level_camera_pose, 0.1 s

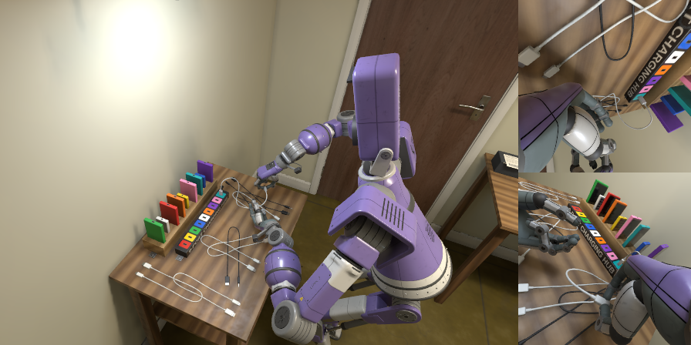R 103 968 987, -3 100 -1, -98 -3 -17, 1, tips 17 35 106, 18 57 109, 6 45 63, -10 43 56. L 55 934 863, -37 -32 87, 6 -95 -32, 19, tips 15 -30 124, 24 -64 125, 6 -64 125, -10 -40 66. Base. Camera 1049, 5 66 75, 100 -8 0
R526742497497600499402497483001t500500500i500500500m500500500r500500500 L514734466463468587506405468019t500500500i500500500m500500500r500500500 B500500500

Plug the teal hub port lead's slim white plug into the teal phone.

R521741493498600499410498456000t502513493i503487492 Lm500501500r500499499
